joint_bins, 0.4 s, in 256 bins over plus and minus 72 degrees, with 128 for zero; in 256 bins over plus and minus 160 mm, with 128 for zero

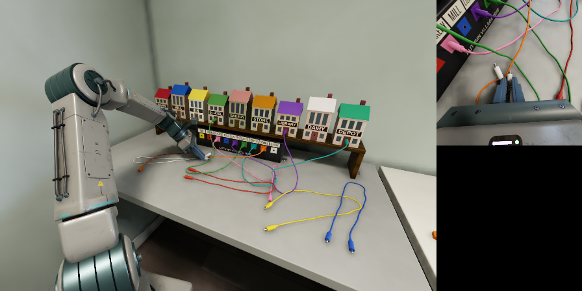R joints -42 36 -42 97 -21 50 95, 611 -24 19, 17 -62 -77, -96 -27 0, 10. Torso joints 310. Base. Camera -112 -253 430, 88 19 -43, 21 -98 1

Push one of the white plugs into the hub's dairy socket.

125 125 127 131 126 127 128 0 128 128 128 128
